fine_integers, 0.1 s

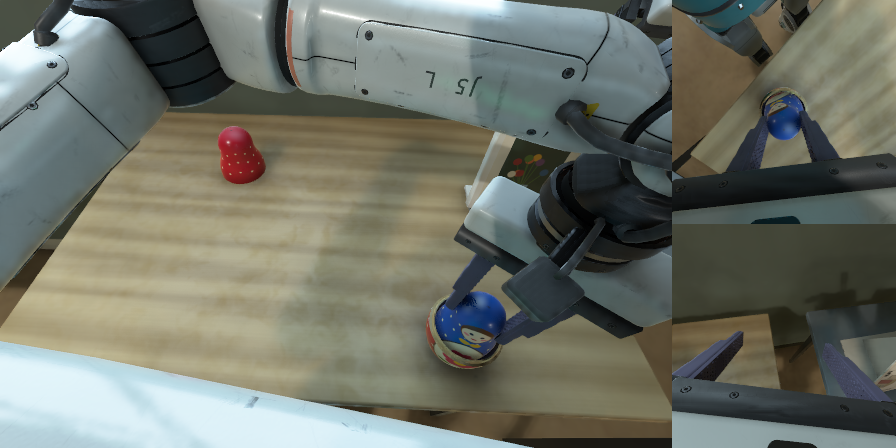R 673 -351 206, 60 -11 -79, -17 -99 1, 128. L 285 -131 106, 0 0 -100, 51 86 0, 50. Base. Head 10 54. Camera 142 13 440, 58 10 -81, 17 -98 0
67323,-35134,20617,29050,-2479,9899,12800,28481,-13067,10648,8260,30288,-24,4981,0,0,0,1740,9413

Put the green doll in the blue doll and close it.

67322,-35131,20616,29050,-2479,9899,12800,28485,-13068,10651,8259,30307,-28,7781,0,4,-2,1753,9411
